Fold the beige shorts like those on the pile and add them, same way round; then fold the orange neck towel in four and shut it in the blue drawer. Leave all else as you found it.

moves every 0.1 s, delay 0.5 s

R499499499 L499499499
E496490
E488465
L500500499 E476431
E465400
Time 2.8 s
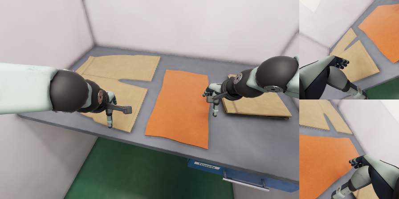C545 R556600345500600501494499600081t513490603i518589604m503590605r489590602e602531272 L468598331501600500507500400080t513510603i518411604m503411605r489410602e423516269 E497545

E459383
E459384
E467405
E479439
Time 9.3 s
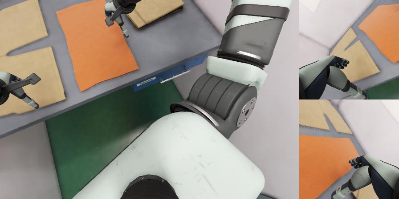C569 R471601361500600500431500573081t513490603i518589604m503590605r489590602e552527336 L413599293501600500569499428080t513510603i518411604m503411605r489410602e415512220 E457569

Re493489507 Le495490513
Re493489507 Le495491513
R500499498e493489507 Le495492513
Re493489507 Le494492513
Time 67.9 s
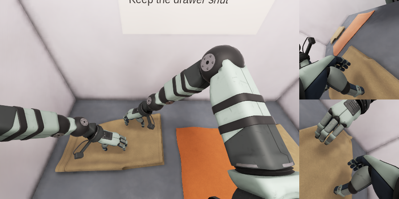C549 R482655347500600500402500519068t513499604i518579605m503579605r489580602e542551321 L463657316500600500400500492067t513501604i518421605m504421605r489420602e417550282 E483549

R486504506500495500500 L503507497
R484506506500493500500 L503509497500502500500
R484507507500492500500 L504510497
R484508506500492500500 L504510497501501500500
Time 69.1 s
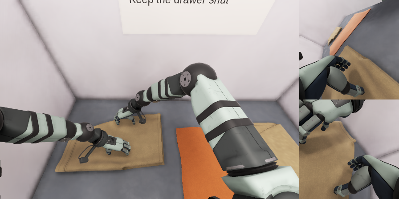C549 R469662353500600499400500500068t513499604i518579605m503579605r489580602e532563323 L466665314500600500400500496067t513501604i518421605m504421605r489420602e420556285 E483549

hold
hold
R501501499 L500501499
R501503499 L500503499
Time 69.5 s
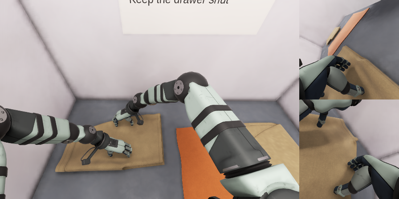C549 R466667354500600500400500498068t513499604i518579605m503579605r489580602e529570323 L467668313500600500400500498067t513501604i518421605m504421605r489420602e421559286 E483549

R501505499500500501500 L500505499
R501506499 L501507499501500499500
R501507499501500501500 L501508499
R500507499501500501500 L500508499
R500506499500500501500 L500505499
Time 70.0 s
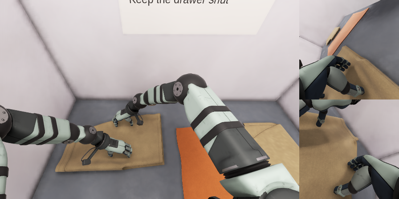C549 R466668354500600500400500498068t513499604i518579605m503579605r489580602e529572323 L467668313500600500400500498067t513501604i518421605m504421605r489420602e421559287 E483549

R501504499 L500504499
R501504498 L500502499500500499500
Rt499501501
Rt499502501
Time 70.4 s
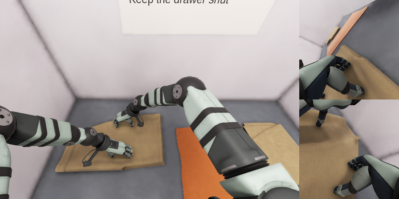C549 R466671354499600500400499498068t513499604i518579605m503579605r489580602e529575323 L467671313501600500400501498067t513501604i518421605m504421605r489420602e421562287 E483549

hold
Rt500503500i500499500m500498500r500499500 Lt500497500i500503500m500502500r500501500
Rt500504500i500496500m500495500r500496500 L500502500t500493500i500507500m500505500r500505500
L500503500
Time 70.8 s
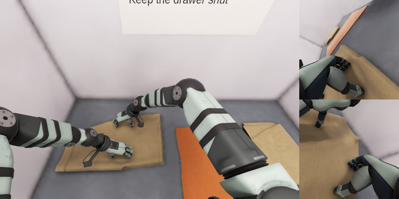C549 R465672355497600500400497498068t513498604i518579606m504579605r489580602e529576323 L467673313502600501400502498067t512501604i518421605m503421605r489420602e420564288 E483549

Rt500506500i500496500m500495500r500496500 L500503499t500493500i500506500m500505500r500505500
Ri500495500m500495500r500496500 Lt500493500i500506500m500505500r500505500
Rt500506500m500495500r500496500 Lt500493500i500506500m500505500r500505500
Rt500507500i500495500m500495500r500495500 Lt501492501i500506501m500505501r500505500
R502504499t500507500i500495500m500495500r500495500 Li500506501m500505501r500505500
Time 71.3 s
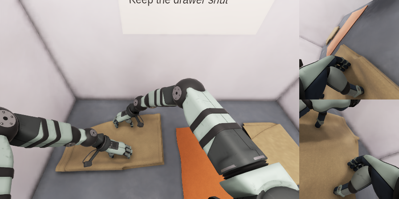C549 R465672355498600500400498498066t513498604i518577605m504577605r489578602e529576323 L467673314502600501400502498063t512500604i518424605m503423605r489423602e420564288 E483549

Rt500507500i500495500m500495500r500495500 Lm500505500r500505500
Rt500507500i500495500m500495500r500495500 Li500504500m500505500r500505500
Rt500507500i500495500m500495500r500495500 Li500505500m500505500r500505500
Rt500507500i500495500m500495500r500495500 Li500506499m500505500r500505500
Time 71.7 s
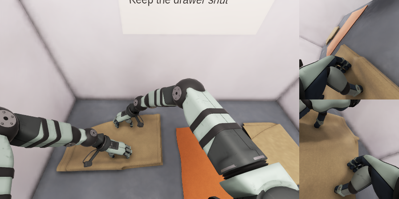C549 R465672355498600500400498498060t513501604i518573605m504573605r489573602e529576323 L467673314502600501400502498055t512496604i518429605m503428605r489429602e421564288 E483549

Rt500507500i500495500r500495500 Lm500505500r500505500
Rt500507500i500495500m500495500r500495500 Li500506500m500505500r500505500
Rt500507500i500495500r500494500 Lt501500500i500505500m500505500r500505500
Ri500495500m500496501r500494500 Li500505500m500505500r500505500
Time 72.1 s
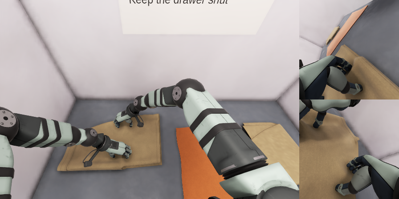C549 R465672355498600500400498498053t513504604i518570605m504569605r489567602e529576323 L467673314502600501400502498049t512495605i518433606m503432605r489435602e420564288 E483549

Rt500506501i500495500m500496501r500494500 Li500506500m500505500r500505500
Rt500506501i500495500m500495500r500494500 Lt500499500i500506500m500505500r500505500
Ri500495500m500494500r500494500 Li500506500m500505500r500505500
Rt500506500i500494500m500494500r500494500 Li500506500m500505500r500506500
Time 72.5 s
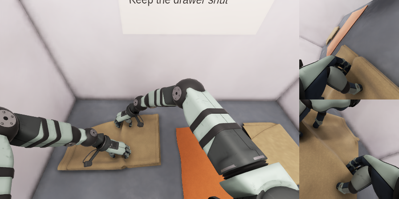C549 R465672355497600500400498498045t513508604i518566605m504565605r489561602e529576323 L467673314502600501400502498044t512494605i518438605m503437605r490441602e421564288 E483549

Rt500507500i500494500m500495500r500494500 Li500507500m500505500r500506500
Ri500494500m500494500r500494500 Li500507500m500506500r500506500
Rt500507500i500493500m500494500r500494499 Li500507499m500506500r500506500
Rt500508500i500493500m500494500r500493499 Li500508499m500506500r500506499
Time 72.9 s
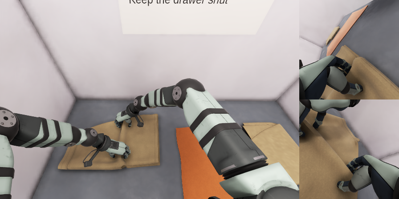C549 R465672355497600500400497498038t513512605i518562606m504561605r489554603e529576323 L467673314502600501400502498040t512496604i518443606m503442605r490446602e420564288 E483549

Rt500508499i500493499m500494499r500494499 Li500507499m500506499r500506499
Rt500509499i500492499m500494499r500494500 Li500506500m500506500r500506499
Rt499509499i500493499m500495500r501495500 Li500506499m500505500r500505500
Ri500494500m500496501 Li500506499m500505500
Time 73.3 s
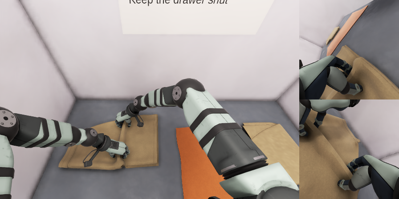C549 R465672355498600500400498498029t513515605i518557606m504555606r489547603e529576323 L467673314502600501400502498034t512495604i518449606m503448606r489453603e420564288 E483549

Rt499502499i500494499m500495500 Li500505498m500506500
Ri499493499m500494499 Lm500505500
Ri499492499m500494500 Lt501485499i499503499m500502499
Rm500494500 Lt503467494i498511495m501505496
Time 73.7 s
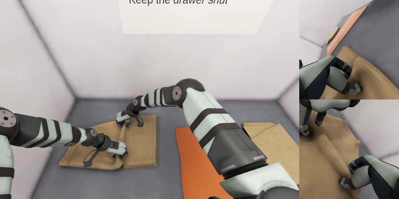C549 R465672355498600500400498498018t513519605i518551606m504549605r489542602e529576323 L467673314502600501400502498028t512495604i518455606m503454605r489459602e420564288 E483549

Ri500493498m500496499 Lt505453485i497519489m501510493
Rt501513498i500494498m500497498 L500503499499500500500t506455481i497521486m501513493
Rt502529491i499486494m500493496 Lt506460481
Rt505541480i497479488m501489493 Lt506460481
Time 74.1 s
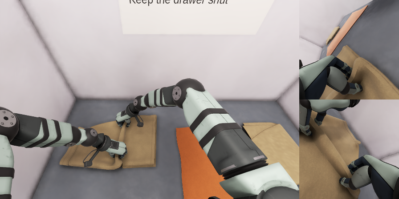C549 R465672355497600500400497498012t513520604i518546606m504545606r490539602e529576323 L467673314502600501400502498021t512495604i518462604m503460605r489462602e421564288 E483549

Rt506542477i497475485m501487492 Lt506460480
Rt506540477 Lt506459479
Rm502487493
Rt506540477m501486492
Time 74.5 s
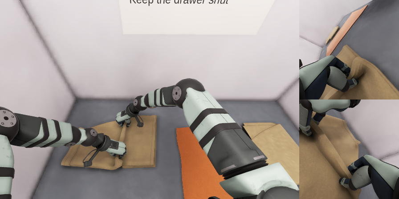C549 R465672355497600500400497498008t513521604i518542605m504542605r490538602e529576323 L467673314502600501400502498003t512479604i517464603m504463604r489461603e421564288 E483549

hold
Ri496474484
hold
R503504499i496474485m501486492
R503503499 L500501499
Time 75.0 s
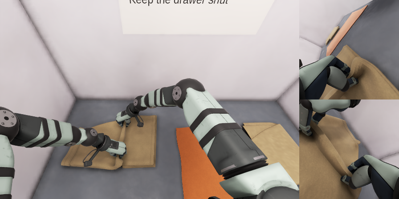C549 R465672355497600500400497498003t513526604i518542605m503541605r490540603e529576323 L467673314502600501400502498002t512479604i517464603m504463604r489461603e421564288 E483549

R503502499
Rt506541477m501485492 L501501498
R503501499 L501500498
R503500499i496474484r500498499 Lt506459479
R503500499t506542476 L500499499
R502499499 L500498498
R502498499 L501498498
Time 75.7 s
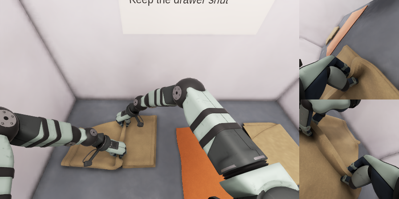C549 R465671355497600500400497498003t513526604i518541605m504540605r490540603e529576323 L467673314502600500400502498002t512478604i517463603m504463604r489461603e421564288 E483549

R502498499 L501498499
R502498499 L500498499
R501496499 L500496499
R501492499 L500492498
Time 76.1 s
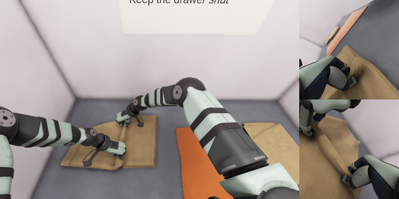C549 R465671354498600500400498498002t513526604i518541605m504540606r489540603e529575323 L467673313502600500400502498002t512478604i517463604m504463604r489461603e421564288 E483549

R501489499 L501489498
R501487499 L501488499
R500485499 L500486499
R500481499 L500481498
